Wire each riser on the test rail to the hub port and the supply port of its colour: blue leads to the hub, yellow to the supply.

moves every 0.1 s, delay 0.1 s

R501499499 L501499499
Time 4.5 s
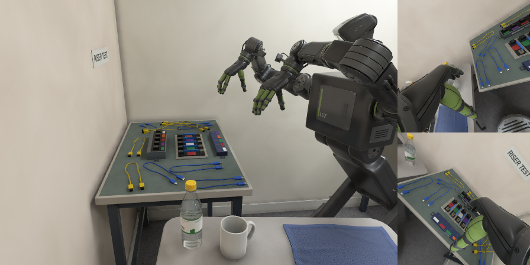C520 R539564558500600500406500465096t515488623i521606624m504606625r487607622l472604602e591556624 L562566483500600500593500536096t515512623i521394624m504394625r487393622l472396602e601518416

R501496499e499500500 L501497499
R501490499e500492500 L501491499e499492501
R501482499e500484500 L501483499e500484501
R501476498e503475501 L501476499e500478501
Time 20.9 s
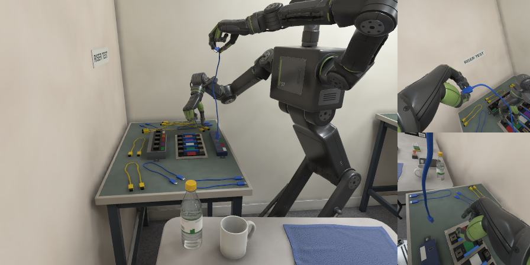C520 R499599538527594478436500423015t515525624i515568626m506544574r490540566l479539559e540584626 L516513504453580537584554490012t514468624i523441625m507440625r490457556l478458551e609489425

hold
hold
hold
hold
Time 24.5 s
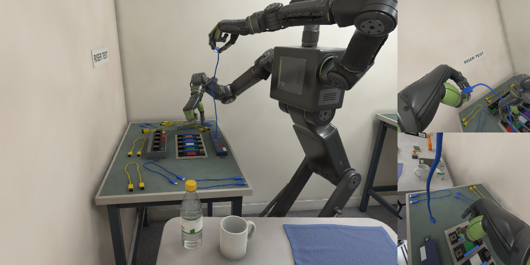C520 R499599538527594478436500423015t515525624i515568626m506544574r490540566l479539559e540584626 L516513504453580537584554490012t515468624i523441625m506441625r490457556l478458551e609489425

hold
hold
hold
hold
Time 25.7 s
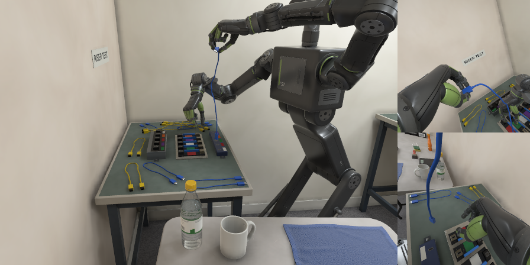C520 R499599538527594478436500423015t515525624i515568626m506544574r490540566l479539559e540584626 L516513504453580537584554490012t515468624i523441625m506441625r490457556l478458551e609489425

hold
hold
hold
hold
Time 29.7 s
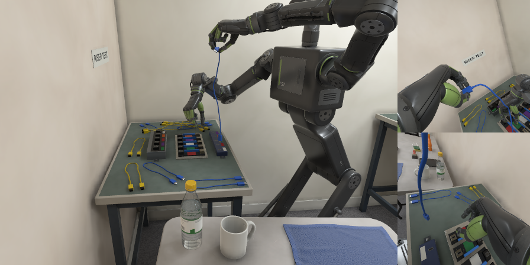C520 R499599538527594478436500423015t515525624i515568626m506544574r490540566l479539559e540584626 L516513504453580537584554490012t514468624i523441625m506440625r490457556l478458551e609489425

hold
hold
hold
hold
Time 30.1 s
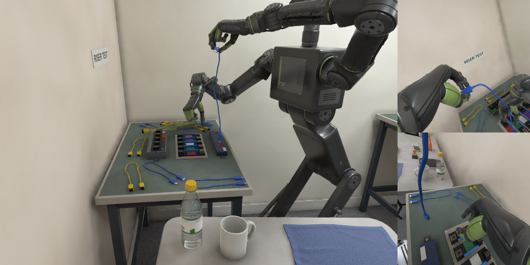C520 R499599538527594478436500423015t515525624i515568626m506544574r490540566l479539559e540584626 L516513504453580537584554490012t514468624i523441625m506440625r490457556l478458551e609489425

hold
hold
hold
hold
hold
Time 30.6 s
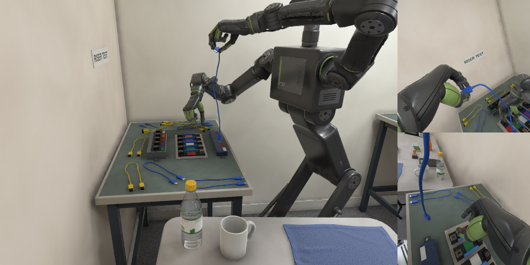C520 R499599538527594478436500423015t515525624i515568626m506544574r490540566l479539559e540584626 L516513504453580537584554490012t514468624i523441625m506440625r490457556l478458551e609489425

hold
hold
hold
hold
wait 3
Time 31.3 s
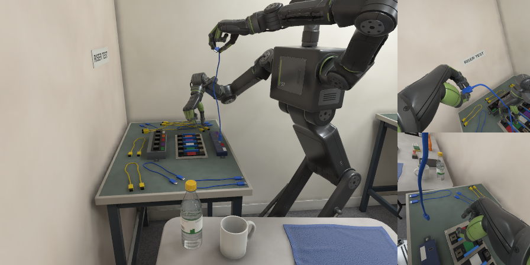C520 R499599538527594478436500423015t515525624i515568626m506544574r490540566l479539559e540584626 L516513504453580537584554490012t514468624i523441625m506440625r490457556l478458551e609489425

Lt501487496
hold
hold
hold
hold
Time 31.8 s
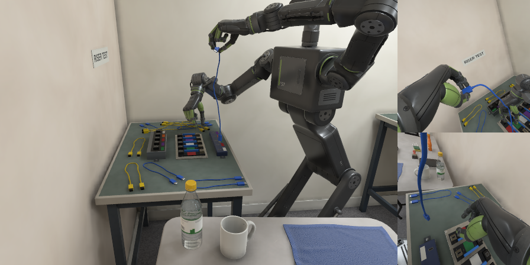C520 R499599538527594478436500423015t515525624i515568626m506544574r490540566l479539559e540584626 L516513504453580537584554490012t514468624i523441625m506440625r490457556l478458551e609489425

hold
hold
hold
hold
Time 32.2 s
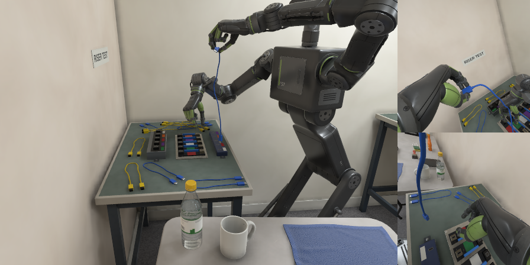C520 R499599538527594478436500423015t515525624i515568626m506544574r490540566l479539559e540584626 L516513504453580537584554490012t514468624i523441625m506440625r490457556l478458551e609489425

hold
hold
hold
hold
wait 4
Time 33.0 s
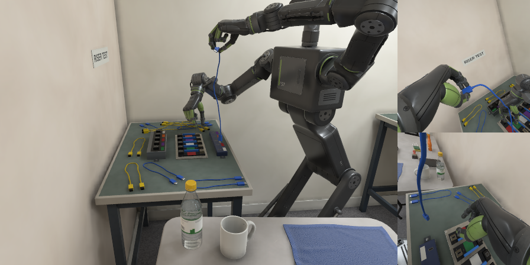C520 R499599538527594478436500423015t515525624i515568626m506544574r490540566l479539559e540584626 L516513504453580537584554490012t514468624i523441625m506440625r490457556l478458551e609489425

hold
hold
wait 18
R510490504500503500500
R521484509500507500500
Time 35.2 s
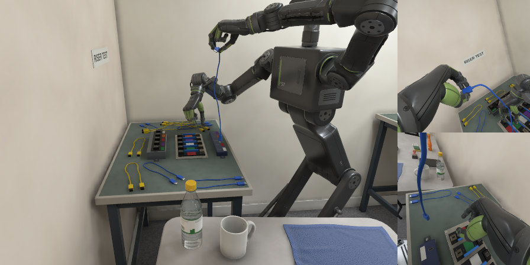C520 R499599538527594478436500423015t515525624i515568626m506544574r490540566l479539559e540584627 L516513504453580537584554490012t514468624i523441625m506440625r490457556l478458551e609489425

R535493511499510500500
R544508509499512500500
R542519500499512500500e530516511
R533521490499510500500e524521497 Lt503487496
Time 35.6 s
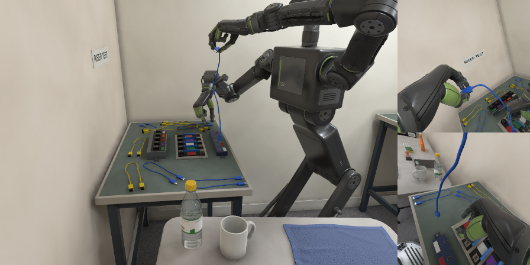C520 R514598542522594473425499434015t515525624i515568626m506544574r490540566l479539559e551587635 L516513504453580537584554490012t514468624i523441625m506440625r490457556l478458551e609489425

R521517485500507499500
R511511486500504500500
R505505491
R503502496500500500500
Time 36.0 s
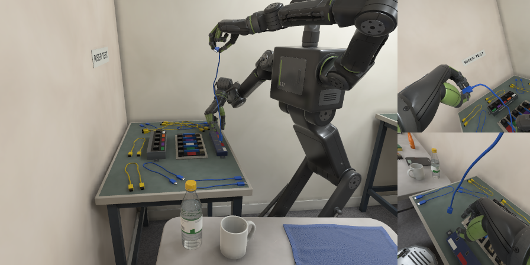C520 R522605536520593470419499442015t515525624i515568626m506544574r490540566l479539559e555593631 L516513503453580537584554490012t515468624i523441625m506440625r490457556l478458551e609490425

hold
hold
hold
hold
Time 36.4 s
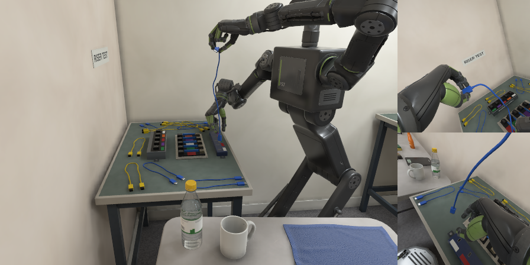C520 R522605536520593470419499442015t515525624i515568626m506544574r490540566l479539559e555593631 L516513504453580537584554490012t515468624i523441625m506440625r490457556l478458551e609490425

hold
hold
hold
hold
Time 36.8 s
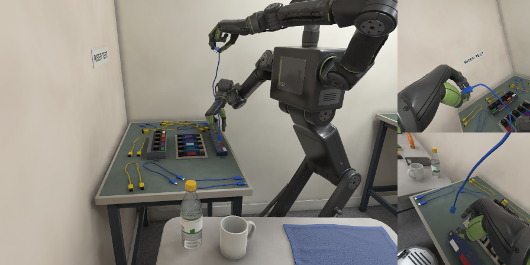C520 R522605536520593470419499441015t515525624i515568626m506544574r490540566l479539559e555593631 L516513504453580537584554490012t515468624i523441625m506440625r490457556l478458551e609490425

hold
hold
hold
hold
